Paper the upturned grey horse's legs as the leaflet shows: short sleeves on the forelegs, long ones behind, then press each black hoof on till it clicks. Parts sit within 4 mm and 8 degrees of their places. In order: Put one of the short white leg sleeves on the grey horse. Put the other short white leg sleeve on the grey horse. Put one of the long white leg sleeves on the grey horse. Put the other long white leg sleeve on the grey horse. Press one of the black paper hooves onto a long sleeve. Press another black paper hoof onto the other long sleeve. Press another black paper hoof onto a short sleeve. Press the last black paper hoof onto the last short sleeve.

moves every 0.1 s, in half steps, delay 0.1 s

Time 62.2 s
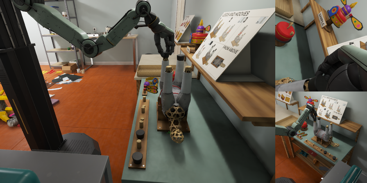C525 R538544468518596479578499563030t519531648i531581650m508580649r486551568e435533470

R499524499
R500522500
R500518500
R500514500t504528492
R500502500
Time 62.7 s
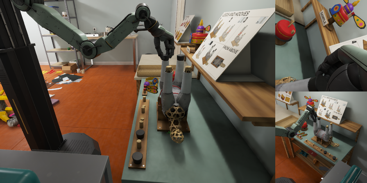C525 R538548468519596479578498562030t518531648i531581650m507580649r486551568e434535470

R500492500
R500490500
hold
R499492501501500499500
hold
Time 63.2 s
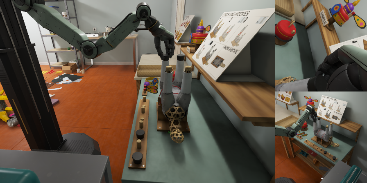C525 R538547468518596479578499563031t519531648i531582650m508580650r486551568e434535470

hold
R499494501t503522494i498488496m500491496
R499496501t501507499i499496499m500497499
R500498500t500499500i500501500m500501500
R500496500
R499482501i500501500m500501500
